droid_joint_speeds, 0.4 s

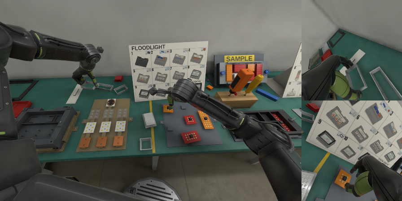R joints 62 18 -67 105 32 -93 63, 497 1 49, 0 0 -100, 99 14 0, 18, tips 15 24 124, 15 70 125, 6 43 74, -10 41 66, -22 40 59. L joints -59 140 26 78 89 -73 120, 531 477 73, 0 0 -100, 0 -100 0, 74, tips 15 -3 125, 24 -92 126, 6 -92 125, -10 -43 56, -22 -42 51. Torso joints 344. Base. Head 12 48. Camera 100 18 507, 65 14 -75, 21 -98 0

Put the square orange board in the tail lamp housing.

[-0.05, 0.00, -0.03, -0.03, -0.05, 0.07, -0.01, 0.87, 0.000, 0.013, 0.000, 0.000, -0.017, 0.001, 0.000, 0.000, 0.000, 0.000, 0.000, 0.000, 0.000, 0.000, 0.000, 0.00, 0.00, 0.00, 0.00, 0.00, 0.00, 0.00, 0.38, 0.000, 0.000, 0.000, 0.000, 0.000, 0.000, 0.000, 0.000, 0.000, 0.000, 0.000, 0.000, 0.000, 0.000, 0.000, 0.000, 0.000, 0.000, 0.000, 0.00, 0.00]
